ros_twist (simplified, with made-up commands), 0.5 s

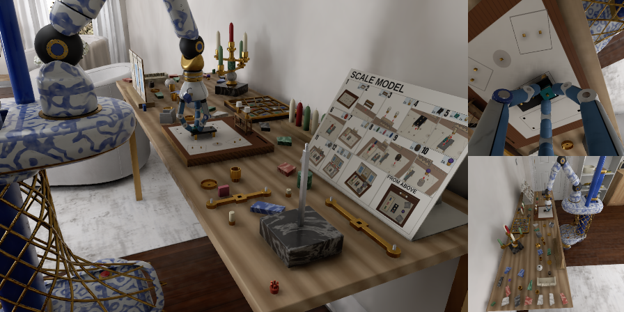R 418 36 825, 0 0 -100, -51 86 0, 23, tips 0 -19 146, 18 9 146, -16 9 146. Base. Camera 78 -1082 1231, 36 84 -40, 92 -39 0

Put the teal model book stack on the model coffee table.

twist: {linear: {x: 0.000, y: 0.000, z: 0.000}, angular: {x: 0.00, y: 0.00, z: 0.00}}
gripper: {position: 0.027}
thumb: {thumb_x: 0.000, thumb_y: -0.010, thumb_z: 0.003}
index: {index_x: 0.008, index_y: 0.004, index_z: 0.003}
middle: {middle_x: -0.009, middle_y: 0.006, middle_z: 0.004}
cmd_vel: {linear: {x: 0.000, y: 0.000}, angular: {z: 0.000}}
